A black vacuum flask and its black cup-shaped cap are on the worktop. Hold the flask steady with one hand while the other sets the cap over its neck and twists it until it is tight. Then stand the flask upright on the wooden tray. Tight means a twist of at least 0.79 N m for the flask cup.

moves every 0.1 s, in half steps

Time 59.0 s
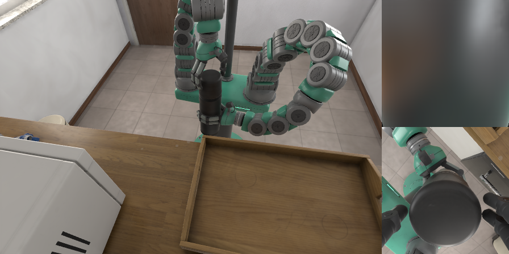C551 R507622398502600497418500443095t500443646i512555647m488555647e504554464 L499666402409500542542500591053t500538644i512468645m488468645e599616383

R502498498513496509500
R500498498506482503500
R500500500502464500500
R500500502500432498500
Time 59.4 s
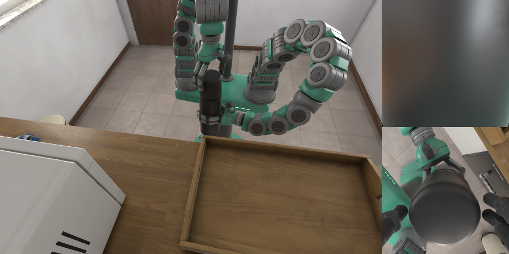C551 R507622398500600501430501429095t500443646i512555647m488555647e504555460 L499666402409500542542500591053t500538644i512468645m488468645e599616383

R500500500500402498500
R500500500500388500500
R500500500500384500500
R500500500500384498500
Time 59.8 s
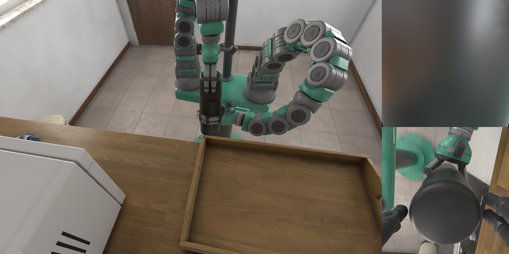C551 R507622398500600501502501400095t500443646i512555647m488555647e500553460 L499666402409500542542500591053t500538644i512468645m488468645e600616383

R500500498500384498500
R502500498500384500500
R500500500500384500500
R500500500500384498500
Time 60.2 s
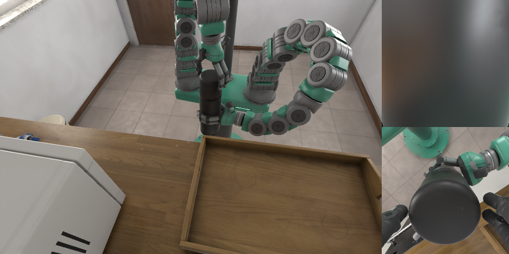C551 R506622398500600501575501434095t500443646i512555647m488555647e496552459 L499666402409500542542500591053t500538644i512468645m488468645e600616383

R500500500500384498500
R500500500500384500500
R500500500500384500500
R500500500500384498500
